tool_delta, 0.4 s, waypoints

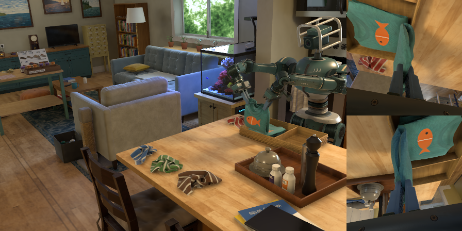R 412 619 1932, 36 82 -45, 78 1 63, 6. L 490 627 1834, -30 88 36, -78 -1 -62, 7. Base. Camera 843, -2 33 94, 100 5 0

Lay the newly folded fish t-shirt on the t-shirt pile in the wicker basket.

R544605568545507472499 L538393566453499527499 B500500500
